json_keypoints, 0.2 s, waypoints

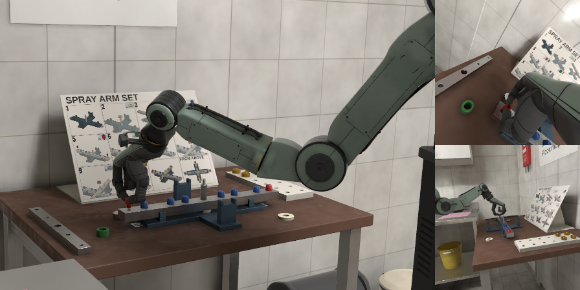R 422 573 58, 0 0 -100, 91 42 0, 3, tips 23 39 128, 25 70 131, 8 54 76, -13 52 67. Base. Camera -1057 664 487, 96 -19 -19, -19 -98 3
{"arm": {"points": [422.0, 572.9, 178.1, 411.1, 567.5, 58.2, 432.3, 577.5, 58.1], "thumb": [22.7, 39.5, 128.4], "index": [25.1, 70.4, 130.8], "middle": [8.0, 53.6, 76.1], "ring": [-13.5, 51.8, 67.4]}, "base": [0.0, 0.0, 0.000]}

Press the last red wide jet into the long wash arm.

{"arm": {"points": [421.9, 573.1, 161.2, 413.0, 568.9, 41.2, 431.2, 577.2, 41.2], "thumb": [24.2, 48.5, 125.0], "index": [26.4, 60.9, 126.0], "middle": [8.0, 52.7, 76.7], "ring": [-13.5, 51.9, 67.3]}}
